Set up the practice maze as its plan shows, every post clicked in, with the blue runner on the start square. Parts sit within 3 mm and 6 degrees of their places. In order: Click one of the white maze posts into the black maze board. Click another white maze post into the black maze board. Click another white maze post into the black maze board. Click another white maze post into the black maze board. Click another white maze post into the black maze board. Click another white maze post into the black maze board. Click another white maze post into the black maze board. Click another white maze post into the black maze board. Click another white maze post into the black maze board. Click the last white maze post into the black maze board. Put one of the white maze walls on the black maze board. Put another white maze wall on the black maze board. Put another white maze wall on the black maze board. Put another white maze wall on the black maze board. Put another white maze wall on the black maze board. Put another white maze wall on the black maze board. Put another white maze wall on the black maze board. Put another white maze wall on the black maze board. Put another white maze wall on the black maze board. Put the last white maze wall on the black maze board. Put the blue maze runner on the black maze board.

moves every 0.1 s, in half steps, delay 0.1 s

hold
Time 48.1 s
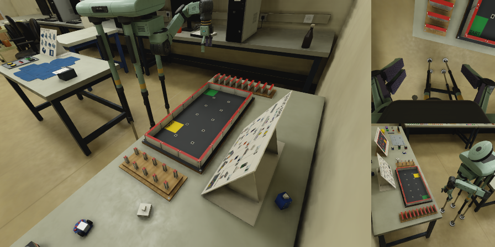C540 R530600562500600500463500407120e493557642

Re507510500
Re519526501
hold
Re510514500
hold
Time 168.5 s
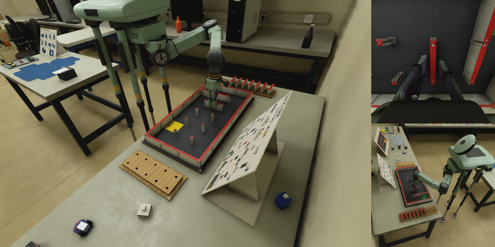C540 R533641462500600500557500582025e537568552

R542456574500544500500
R556486596500560500500
R563500607500568500500
R563502610502570501500
R563502607502570501500
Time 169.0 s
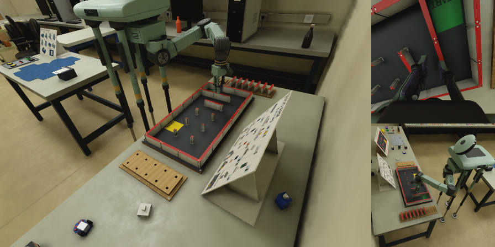C540 R545632482500600499585500552025e529570571

R562500604500570500500
R563500607501570498500
R561500606503570499500
R563502607503570499500
R561502606501570498500
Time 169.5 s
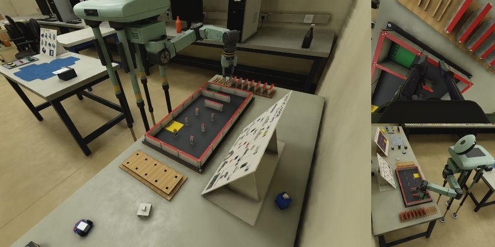C540 R561632510500600500600500491025e517579589

R559506599501566498500
R548514583500554500500
R530528552503532499500
R514532522
R505524503
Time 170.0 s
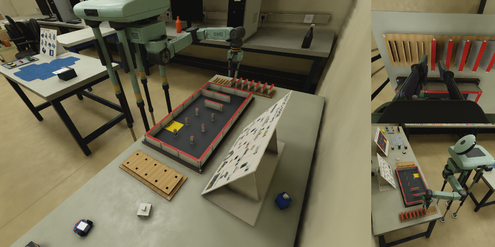C540 R574635533500600499583500444025e510585596

hold
R498502499500500500500
R500500500
hold
hold
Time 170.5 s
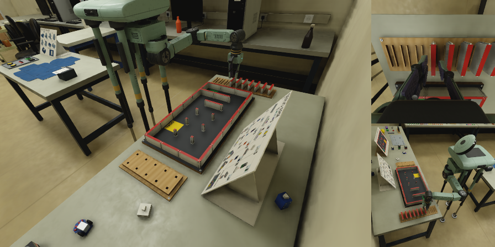C540 R575638533500600500582500443025e510586596

R500514500
R500530500
R500538500
R498534499500500500475e498522503
R500520500e498520503
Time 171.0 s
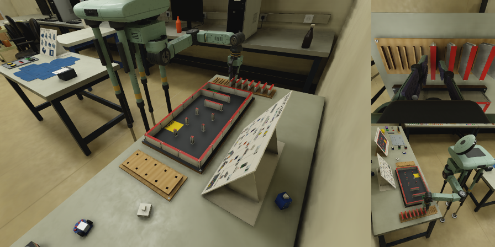C540 R575643533500600500582500443025e510589596

R500506500e499510502
hold
hold
hold
hold
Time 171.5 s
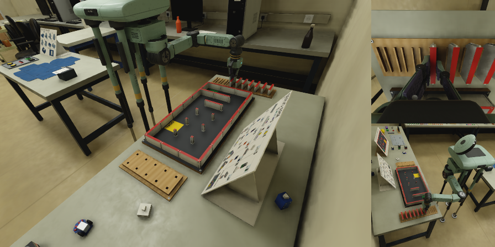C540 R575646533500600500582500443012e510591596

hold
R500498500
R500484500
R501462498
R498428492500498500500
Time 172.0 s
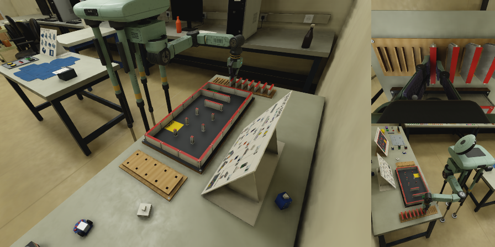C540 R575644533500600500582500443011e510590596

R494410477500490500500
R484432434500468500500
R474472391500444500500
R469496371500434500500
R467500367500430500500
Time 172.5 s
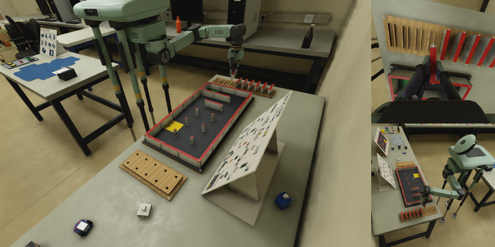C540 R572629521500600500593500463011e516580590

R467500370497428501500
R467502367497428501500
R467502367498428499500
R468500365498428499500
R468498368498428499500
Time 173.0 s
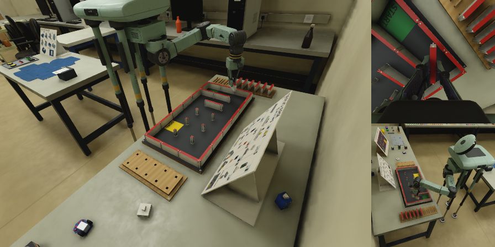C540 R563629486500600501597500525011e531573570

R469500373498430499500
R469500378498434499500
R473502390497440501500
R484510424497460501500
R490518457498478499500
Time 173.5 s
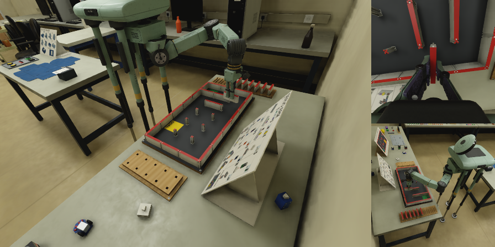C540 R555629453500600501565499576011e540567542

R497516483
hold
R502502501
hold
hold
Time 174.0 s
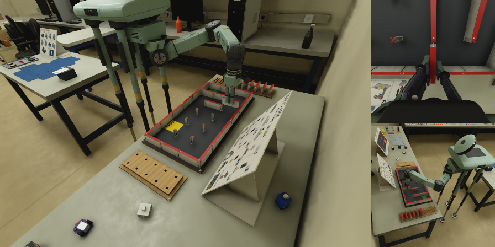C540 R554632448500600500557500582011e541568537

hold
R500506500
R500514500
R500524500
R500530500
R502536501
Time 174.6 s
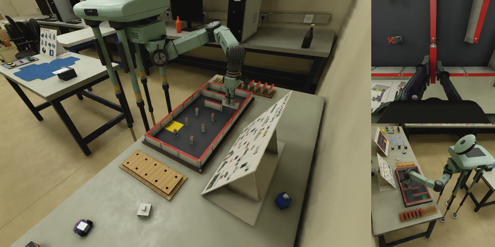C540 R554635448500600500557500582011e541569537

R500540500
R500540500
R500532500
R500518500
hold
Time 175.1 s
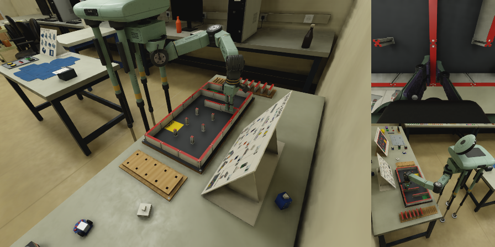C540 R554644448500600500557500582011e542574537

hold
R500500500
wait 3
R500502500500500500514
hold
hold
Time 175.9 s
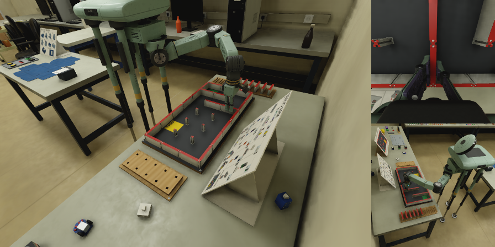C540 R554644448500600500557500582014e542574537

hold
hold
hold
R500494500
R500480500
R504462508500502500500
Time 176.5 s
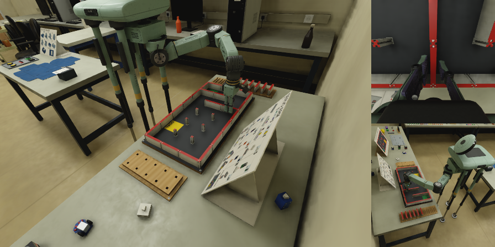C540 R554644448500600500557500582025e542574537

R511440527500512500500
R521438555500528500500
R532462589500548500500
R542490613502562501500
R546502622502570501500
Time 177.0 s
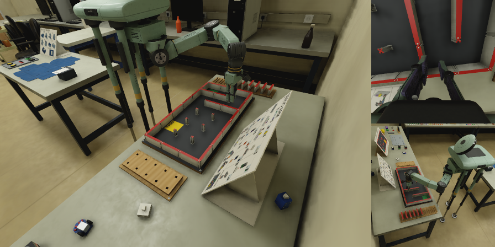C540 R558632458501600500572500570025e539569547

R545502619500570500500
R543500618500570500500
R543500618502570501500
R543500618502570501500
R543502618502570501500
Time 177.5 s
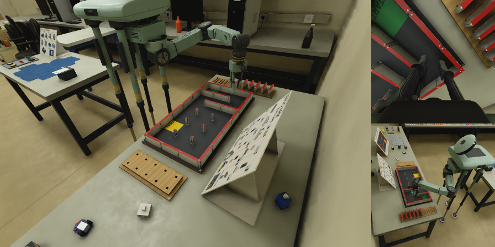C540 R570632490500600499599500513025e530575572

R543500618503570499500
R544502614501566498500
R542508610500564500500
R533518587502552501500
R520528552503530499500
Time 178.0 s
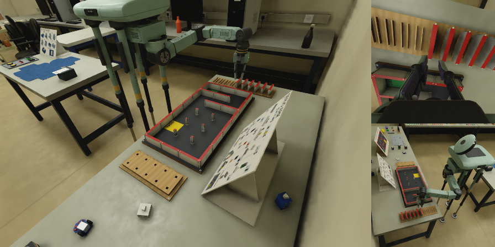C540 R581633520500600499589500454025e519580587

R507530519
R501520503
hold
hold
hold
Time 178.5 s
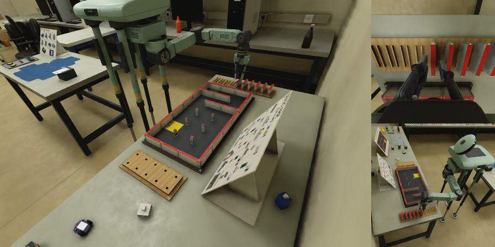C540 R584638528500600500582500443025e518583589

R501516498
R500530500
R498538499
R500534500500500500475
R500520500
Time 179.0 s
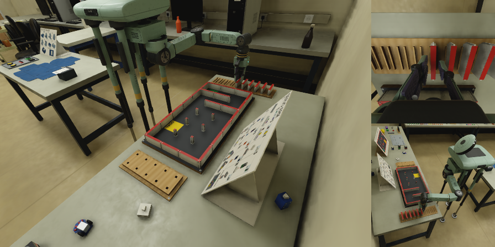C540 R583643527500600500582500443025e518586589

R500506500
hold
hold
hold
hold
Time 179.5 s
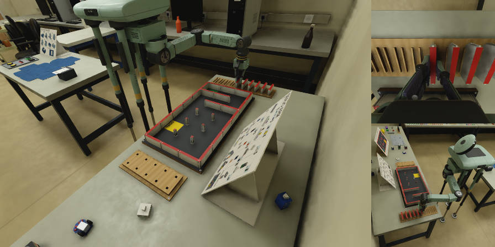C540 R583646527500600500582500443012e518587589

hold
R500498500
R500486500
R500466500
R498434499
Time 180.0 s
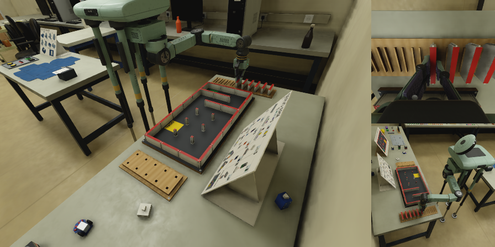C540 R583645527500600500582500443011e518586589

R491414489e498464496
R460432459
R431466427
R413488410
R408496404
